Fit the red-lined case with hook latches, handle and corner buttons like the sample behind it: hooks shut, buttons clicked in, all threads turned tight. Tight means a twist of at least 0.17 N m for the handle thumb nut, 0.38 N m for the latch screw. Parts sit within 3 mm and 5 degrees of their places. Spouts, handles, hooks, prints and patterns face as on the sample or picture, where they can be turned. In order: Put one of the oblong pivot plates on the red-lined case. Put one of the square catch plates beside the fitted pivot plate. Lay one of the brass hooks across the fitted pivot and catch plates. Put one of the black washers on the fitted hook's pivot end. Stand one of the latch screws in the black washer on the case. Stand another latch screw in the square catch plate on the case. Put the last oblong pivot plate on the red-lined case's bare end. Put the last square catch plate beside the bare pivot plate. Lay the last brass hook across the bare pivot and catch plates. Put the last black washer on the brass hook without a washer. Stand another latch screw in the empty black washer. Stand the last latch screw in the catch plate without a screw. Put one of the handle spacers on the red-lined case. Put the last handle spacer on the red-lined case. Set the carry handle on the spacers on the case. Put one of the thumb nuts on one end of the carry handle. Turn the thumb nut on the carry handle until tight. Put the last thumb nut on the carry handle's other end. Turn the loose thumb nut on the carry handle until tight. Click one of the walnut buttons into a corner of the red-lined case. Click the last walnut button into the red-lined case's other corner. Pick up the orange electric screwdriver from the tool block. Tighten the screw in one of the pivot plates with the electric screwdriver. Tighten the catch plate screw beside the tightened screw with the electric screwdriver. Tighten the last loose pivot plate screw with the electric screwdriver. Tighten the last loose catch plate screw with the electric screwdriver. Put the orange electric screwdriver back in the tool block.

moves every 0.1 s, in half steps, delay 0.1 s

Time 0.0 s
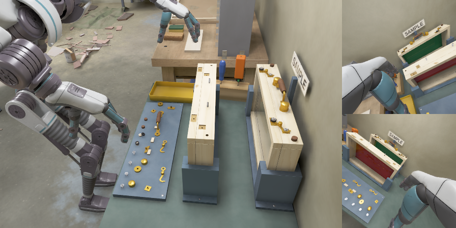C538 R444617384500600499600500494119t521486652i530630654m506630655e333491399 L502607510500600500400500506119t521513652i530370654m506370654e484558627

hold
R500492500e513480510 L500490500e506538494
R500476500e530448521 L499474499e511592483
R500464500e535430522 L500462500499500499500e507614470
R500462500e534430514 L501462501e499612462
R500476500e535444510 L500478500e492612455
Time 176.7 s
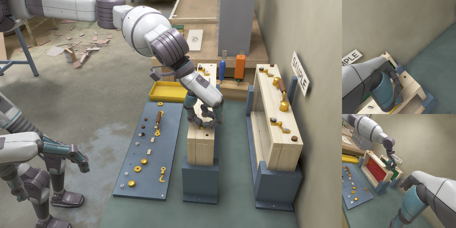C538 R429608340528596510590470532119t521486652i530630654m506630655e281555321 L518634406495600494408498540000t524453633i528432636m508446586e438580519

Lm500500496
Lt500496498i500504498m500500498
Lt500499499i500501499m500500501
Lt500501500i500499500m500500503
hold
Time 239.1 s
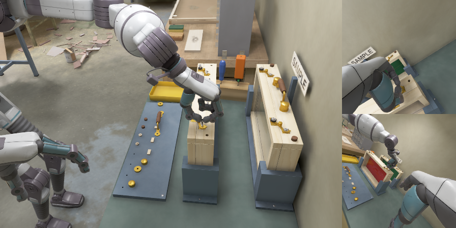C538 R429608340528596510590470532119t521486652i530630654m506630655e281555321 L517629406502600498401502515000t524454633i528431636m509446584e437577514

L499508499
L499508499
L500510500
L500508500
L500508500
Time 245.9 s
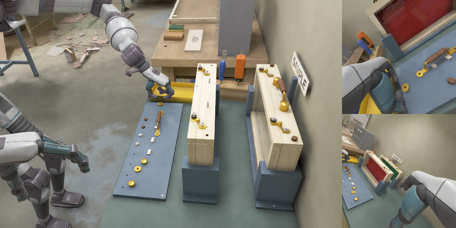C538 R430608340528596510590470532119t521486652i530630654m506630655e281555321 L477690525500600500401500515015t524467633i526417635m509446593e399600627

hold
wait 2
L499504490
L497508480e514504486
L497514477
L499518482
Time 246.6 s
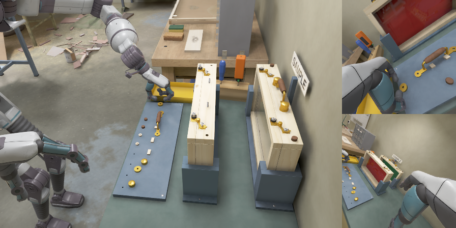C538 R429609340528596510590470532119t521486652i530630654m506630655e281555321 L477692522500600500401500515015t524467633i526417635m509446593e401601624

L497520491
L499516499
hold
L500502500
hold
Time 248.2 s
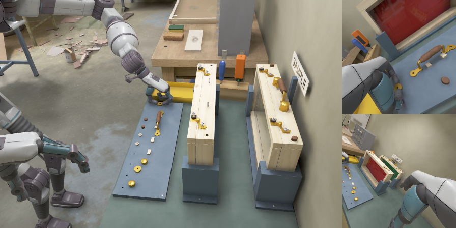C538 R430609340528596510590470532119t521486652i530630654m506630655e281555321 L476695521500600500401500515008t524464633i526424635m509446590e402603623

Lt500494498i501505498m500500496
L500500500m500500496
Lm500500496
Lm500500496
hold
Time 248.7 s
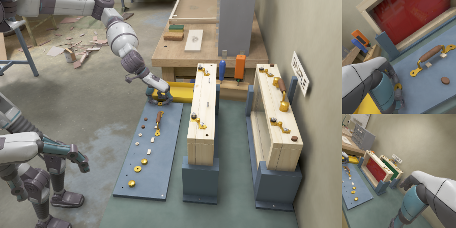C538 R429608340528596510590470532119t521486652i530630654m506630655e281555321 L476695521500600500401500515007t524463633i527423635m509447584e402603623

L500498500i501506498m500500496
L500492500
L500484500
L500476500m500499498
L500460500
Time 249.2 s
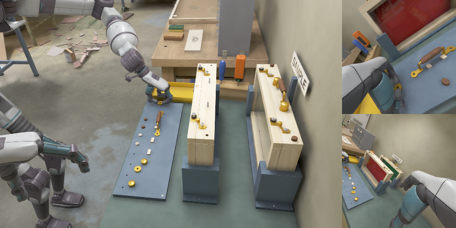C538 R430609340528596510590470532119t521486652i530630654m506630655e281555321 L476692521500600500401500515008t524463633i527423635m509446580e402602624

L500438500e501468510
L500418497m500498499e503460511
L500404492e504458510
L497402483e510462504
L496402470e518466493
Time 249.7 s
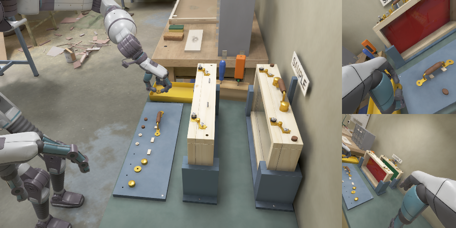C538 R429608340528595510590470532119t521486652i530630654m506630655e281555321 L476670519500600499401501515009t524463633i527424635m509444578e402593626

L493406459e526470483
L493406453e530470476
L493410450e533472473
L493410448e537472466
L493410448e537468464
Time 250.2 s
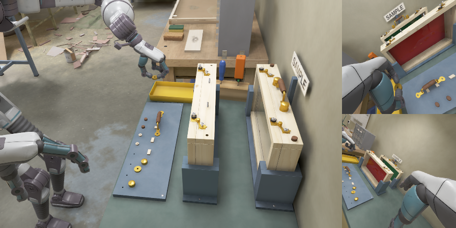C538 R429609340528596510590470532119t521486652i530630654m506630655e281555321 L474646507500600499401500515009t524463633i527424635m509444578e410585620

L493410448e537466461
L498412446e539466457
L506416443e541466451
L526422441
L549440441
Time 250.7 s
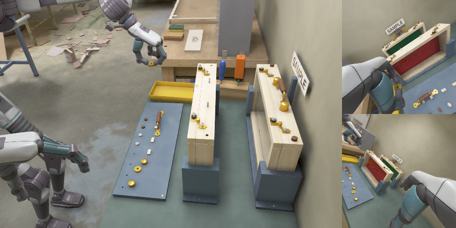C538 R429608340528596510590470532119t521486652i530630654m506630655e281555321 L477621490500600499401500515009t524463633i527424635m509444578e421576608

L570464443
L585484450t501495499i501506497e536490434
L592500457501500499500e532494438
L597506461e529498438
L597512461e526504438
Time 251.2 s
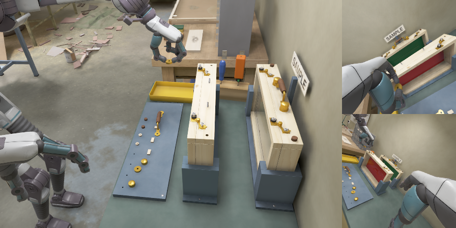C538 R429609340528596510590471532119t521486652i530630654m506630655e281555321 L498618479499600501401499515009t525464634i527424635m509444578e431574590

L598510463e525504437
L598514463e523506432
L596516464e520506432
L585518467e518508435
L567526474e510510451
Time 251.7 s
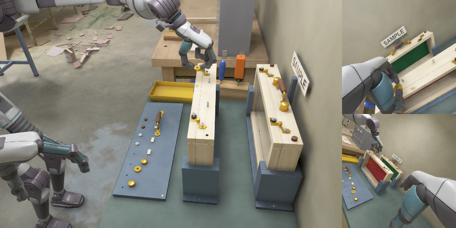C538 R430609340528596510590471532119t521486652i530630654m506630655e281555321 L523621469499600500401498515009t525464634i527424635m509444578e437574571

L544528485
L523524495
L508520500
L501514501
L500508503
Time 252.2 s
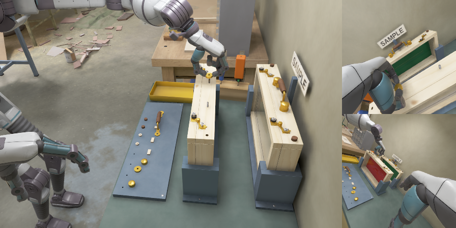C538 R430608340528596510590470532119t521486652i530630654m506630655e281555321 L529627467500600500401500515009t525464634i527424635m509444578e438577566

hold
hold
hold
L501502501496500504500
L503502500493502507500
L504502501491502508500
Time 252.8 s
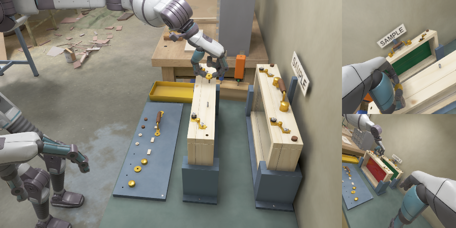C538 R429608340528596510590470532119t521486652i530630654m506630655e281555321 L529628467497600498401498515009t525464634i527424635m509444578e438578566

L504500501491500508500
hold
hold
hold
hold
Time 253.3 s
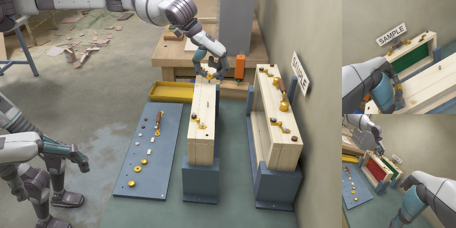C538 R429608340528596510590470532119t521486652i530630654m506630655e281555321 L530628467494600494401495515009t525464634i527424635m509444578e438579567

hold
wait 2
L500502500
hold
L500502500
L500502500
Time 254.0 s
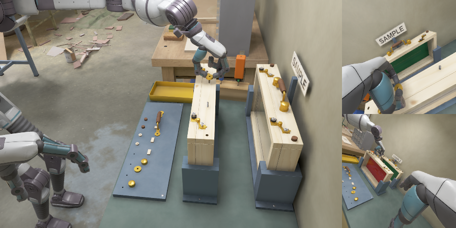C538 R429609340528596510590470532119t521486652i530630654m506630655e281555321 L530628467494600494401495515009t525464634i527424635m509444578e438579567

hold
L500502500
L500502500
L500504500
L500504500
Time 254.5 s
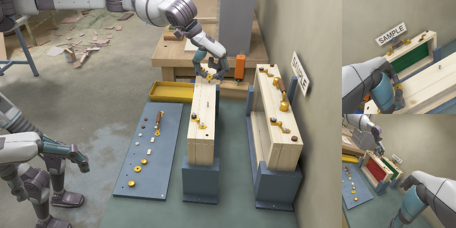C538 R429608340528596510590470532119t521486652i530630654m506630655e281555321 L530629467494600494401495515009t525464634i527424635m509444578e438579567

L500506500
L500508500
L497508500
L500508500
L500508500
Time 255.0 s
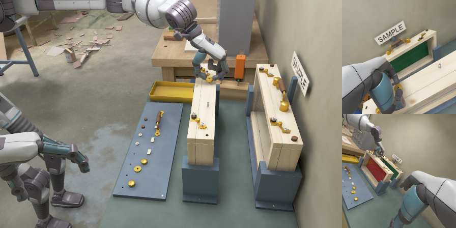C538 R430608340528596510590470532119t521486652i530630654m506630655e281555321 L530631467494600494401495515009t525464634i527424635m509444578e438580567

L500510500
L500508500
L500508500
L500508500
L500508500
